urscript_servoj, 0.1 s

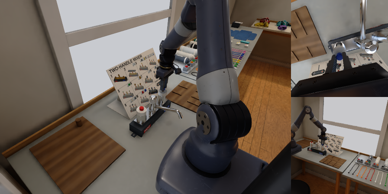R joints 40 40 93 0 47 -39, 396 -277 162, 0 0 -100, 0 100 0, 21. Torso joints 584. Base. Camera 56 388 655, 45 -65 -61, -81 -59 3
servoj([0.6901, 0.6982, 1.6282, -0.0014, 0.8155, -0.6882])
rq_move(207)
set_torso([0.584])
set_base([0.000, 0.000, 0.0000])

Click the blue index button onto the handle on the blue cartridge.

servoj([0.6907, 0.7020, 1.6318, -0.0013, 0.8083, -0.6888])
rq_move(232)
set_base([0.000, 0.000, -0.0001])
